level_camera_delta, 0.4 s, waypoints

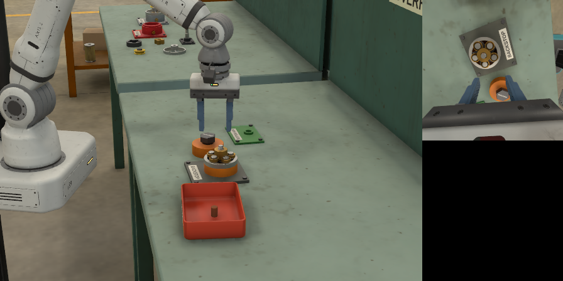R 8 580 1531, 0 100 -1, -100 0 6, 52. Camera 680, 0 37 93, 100 0 0

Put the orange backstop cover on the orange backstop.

R483515569501497500500
